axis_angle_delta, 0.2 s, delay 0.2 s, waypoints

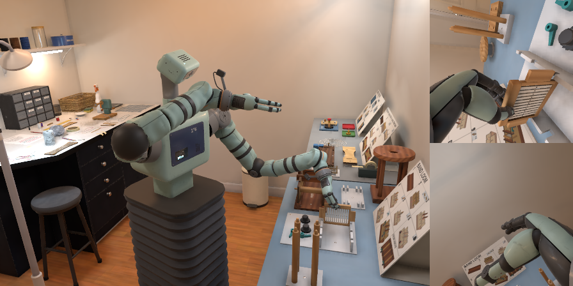R 421 14 583, 31 92 -22, 94 -34 -7, 81, tips 13 -10 103, 18 89 104, 3 90 105. L 550 320 120, 53 19 -83, -34 94 0, 8, tips 13 -27 104, 21 -47 106, 6 -48 105. Base. Camera 948 -880 818, -61 73 -33, 78 62 -6

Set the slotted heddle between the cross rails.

right position: 0.0 0.0 0.0; rotation: 0.47 -0.81 -0.36 0.2
left position: -4.7 5.6 5.9; rotation: 0.07 -0.08 -0.99 0.5; gripper: 0.0; thumb: 0.1 -1.1 -0.4; index: -0.2 0.9 -0.3; middle: -0.1 0.6 -0.3
base: 0.0 0.0 0.0
